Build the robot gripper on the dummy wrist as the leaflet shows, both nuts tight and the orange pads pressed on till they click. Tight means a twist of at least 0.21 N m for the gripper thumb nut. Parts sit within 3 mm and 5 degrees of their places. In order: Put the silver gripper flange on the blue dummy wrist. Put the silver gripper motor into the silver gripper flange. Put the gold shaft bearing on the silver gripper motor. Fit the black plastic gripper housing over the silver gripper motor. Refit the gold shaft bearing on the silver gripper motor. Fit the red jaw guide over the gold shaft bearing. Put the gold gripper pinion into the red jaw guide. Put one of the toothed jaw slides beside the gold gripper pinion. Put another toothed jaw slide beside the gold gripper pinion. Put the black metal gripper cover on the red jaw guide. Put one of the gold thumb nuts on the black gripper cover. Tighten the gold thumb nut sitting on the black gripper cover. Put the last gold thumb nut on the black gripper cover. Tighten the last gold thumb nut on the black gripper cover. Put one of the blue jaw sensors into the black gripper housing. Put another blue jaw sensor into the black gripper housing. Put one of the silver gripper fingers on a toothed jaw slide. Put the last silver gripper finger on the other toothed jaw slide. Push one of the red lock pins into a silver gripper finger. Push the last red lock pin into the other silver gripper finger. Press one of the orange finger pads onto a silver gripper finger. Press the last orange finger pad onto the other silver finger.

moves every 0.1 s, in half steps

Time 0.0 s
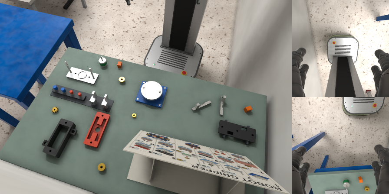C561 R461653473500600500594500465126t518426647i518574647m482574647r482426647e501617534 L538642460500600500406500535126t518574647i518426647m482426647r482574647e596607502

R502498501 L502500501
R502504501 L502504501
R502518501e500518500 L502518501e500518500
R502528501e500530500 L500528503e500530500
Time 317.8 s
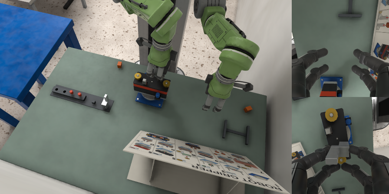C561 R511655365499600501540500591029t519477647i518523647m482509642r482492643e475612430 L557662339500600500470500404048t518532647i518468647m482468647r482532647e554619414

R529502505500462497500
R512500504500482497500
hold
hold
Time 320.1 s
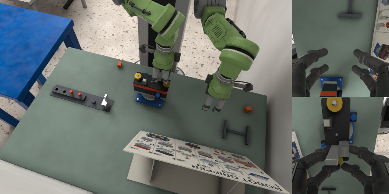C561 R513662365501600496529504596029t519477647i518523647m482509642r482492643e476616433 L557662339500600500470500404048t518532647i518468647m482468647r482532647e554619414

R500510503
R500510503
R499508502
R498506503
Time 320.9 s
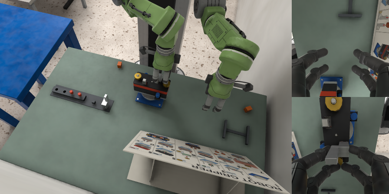C561 R514664365501600496529504596029t519477647i518522647m482509642r482492643e476617433 L557662339500600500470500404048t518532647i518468647m482468647r482532647e554619414

hold
hold
hold
R502500501t500508497i500488496
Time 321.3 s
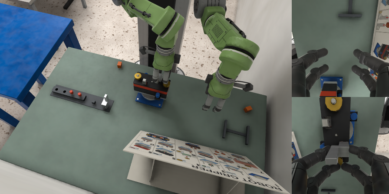C561 R514664365501600496529504596029t519477647i518522647m482509642r482492643e476617433 L557662339500600500470500404048t518532647i518468647m482468647r482532647e554619414

R502498501t500503499i500496499
R502496501t500499500i500501500
Rt500499500i500501500m500502500r500498500
R499494502t500498500i500502500m500503500r500497500
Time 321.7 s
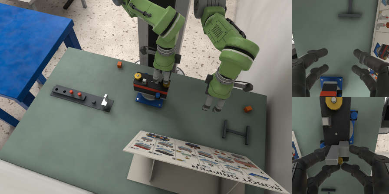C561 R514664365501600496529504596032t519476647i518524647m482509642r482492643e476617433 L557662339500600500470500404048t518532647i518468647m482468647r482532647e554619414

R498482503t500498500i500502500m500504500r500496500
R498472503t500495500i500505500m500509502r500491502 L496498502
R500478503t500490500i500510500m500518503r500481503 L479498501
R496492502t500489500i500511500m500521504r500478503 L457498500
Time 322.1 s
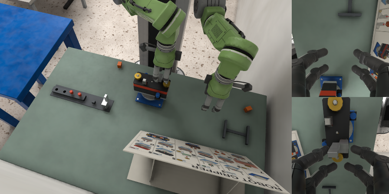C561 R514659365501600495529504596043t519470647i518529647m482518644r482483644e476615432 L555662338500600500470500405048t518532647i518468647m482468647r482532647e553619413

R478498503t500494500i500507500m500517503r500482502 L428498497
R452498503m500510501 L404498496
R419498506 L388498494
R393500508502500501500t500503500i500497500m500497500r500503500 L381498493
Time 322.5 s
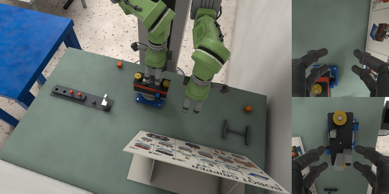C561 R504659365501600495529504596055t519464647i518536647m482534646r482466646e471616435 L536662337501600500470500405048t518532647i518468647m482468647r482532647e549619410

R379500509t500509500i500491500m500490500r500510500 L377498495
R373500507502500501500t500512500i500488500m500488500r500512500 L377498495
R370500508t500503499i500496499m500497499r500503499 L380498495
R370500508503500502500t500510497i500485496m500487496r500513496 L380500498
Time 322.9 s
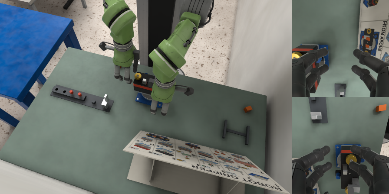C561 R476659366501600496529503596036t519474647i518526647m482525646r482475646e463617442 L509662335501600500470500404048t518532647i518468647m482468647r482532647e539618403

R370504508t500504500i500496500m500497500r500503500 L379506505
R370508508t500508499i500490498m500491499r500509499 L381512516
R370516508t500498501i500502501m500503502r500497502 L385520530
R373522507503500502500t500503499i500495499m500496499r500504499 L391526542
